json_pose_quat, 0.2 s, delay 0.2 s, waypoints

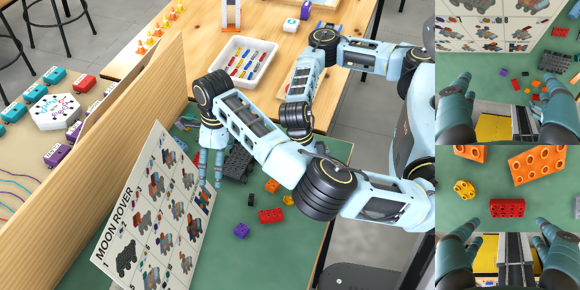R 309 -19 959, -34 5 -94, -15 -99 0, 88, tips 19 -52 131, 19 52 131, -19 52 131, -19 -52 131. L 548 155 1147, 0 0 -100, 0 -100 0, 112, tips 19 66 131, 19 -66 131, -19 -66 131, -19 66 131. Base. Camera 353 900 1973, 18 -69 -71, -97 -22 -3
{"right": {"position": [0.309, -0.019, 0.959], "rotation": [0.012, -0.982, 0.075, 0.173], "gripper": 0.088, "thumb": [0.019, -0.052, 0.131], "index": [0.019, 0.052, 0.131], "middle": [-0.019, 0.052, 0.131], "ring": [-0.019, -0.052, 0.131]}, "left": {"position": [0.548, 0.155, 1.147], "rotation": [0.000, -1.000, 0.000, 0.001], "gripper": 0.112, "thumb": [0.019, 0.066, 0.131], "index": [0.019, -0.066, 0.131], "middle": [-0.019, -0.066, 0.131], "ring": [-0.019, 0.066, 0.131]}, "base": [0.000, 0.000, 0.000]}

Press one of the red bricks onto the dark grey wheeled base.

{"right": {"position": [0.312, -0.019, 0.948], "rotation": [0.015, -0.982, 0.076, 0.173], "gripper": 0.078, "thumb": [0.019, -0.047, 0.131], "index": [0.019, 0.047, 0.131], "middle": [-0.019, 0.048, 0.131], "ring": [-0.019, -0.047, 0.131]}, "left": {"position": [0.548, 0.155, 1.148], "rotation": [0.000, -1.000, 0.000, 0.000]}}
